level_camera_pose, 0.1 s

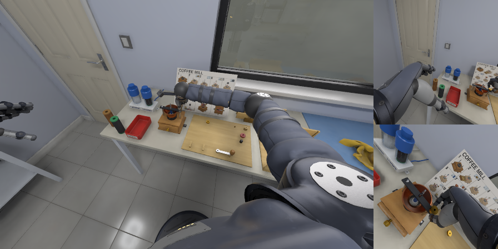R -44 512 581, -1 100 0, -7 0 100, 13, tips 15 28 125, 16 66 126, 7 45 70, -10 42 61, -22 41 56. L -470 271 251, 53 65 54, 50 28 -82, 96, tips 15 12 123, 21 -106 124, 4 -106 125, -13 -107 122, -28 -104 102. Base. Head -24 49. Camera 672, 0 75 66, 100 0 0
R489628395499600500493500600013t500500500i500500500m500500500r500500500l500500500 L383568313553565554550528418096t500500500i500500500m500500500r500500500l500500500 B500500500 E500500

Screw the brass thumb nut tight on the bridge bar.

R489628395499600500493500600016t494498500i505502500l500500499
